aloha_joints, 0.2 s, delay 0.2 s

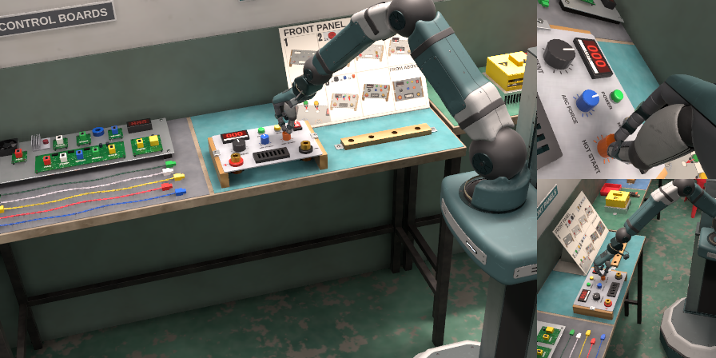R joints 61 38 96 9 0, 377 -550 87, 0 -1 -100, 48 -88 1, 0, tips 15 37 125, 17 54 125, 6 44 74. Torso joints 587. Base. Camera 777 1175 1117, -16 -81 -56, -97 23 -6
[1.071, 0.666, 1.670, 0.154, 0.000, 0.00, 0.015, 0.037, 0.125, 0.017, 0.054, 0.125, 0.006, 0.044, 0.074, 0.587, 0.000, 0.000, 0.000]

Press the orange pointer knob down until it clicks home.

[1.072, 0.702, 1.665, 0.135, -0.002, 0.00, 0.015, 0.037, 0.125, 0.016, 0.057, 0.126, 0.006, 0.044, 0.074, 0.586, 0.000, 0.000, 0.001]
